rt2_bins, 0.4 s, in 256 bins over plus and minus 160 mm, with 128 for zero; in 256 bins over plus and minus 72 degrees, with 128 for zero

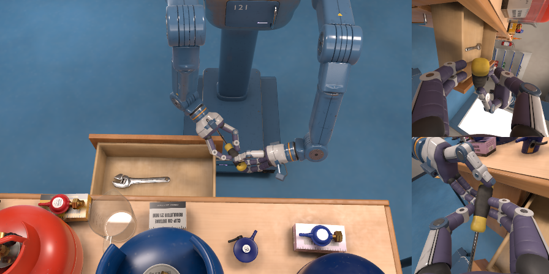R 536 -48 211, 61 66 -43, 68 -72 -16, 22, tips 0 -18 145, 12 21 146, -12 21 146. L 575 -19 210, 7 -91 -42, 5 -42 91, 49, tips 0 34 145, 12 -32 147, -12 -32 147. Camera 1041 -126 1376, -43 -1 -90, -2 100 0

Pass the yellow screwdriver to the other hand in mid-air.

0 128 128 128 128 128 128 241 128 128 128 128 128 128 128 128 128 128 128 128 128 128 128 189 128 123 128 128 133 128 128 133 128
